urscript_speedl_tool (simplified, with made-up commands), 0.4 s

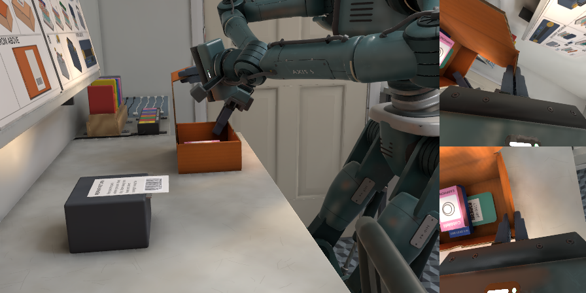R -13 255 1132, -50 87 -5, -11 -1 99, 9. L -74 99 950, -65 17 75, -29 -96 -3, 2. Base. Camera 302, -1 26 97, 100 3 0

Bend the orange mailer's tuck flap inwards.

right: speedl(in_tool([0.000, 0.000, 0.000, 0.00, 0.00, 0.00]), a=5)
right: rq_move(255)
left: speedl(in_tool([0.007, -0.022, 0.006, -0.40, 0.01, 0.60]), a=5)
left: rq_move(255)
set_base([0.000, 0.000, 0.000])
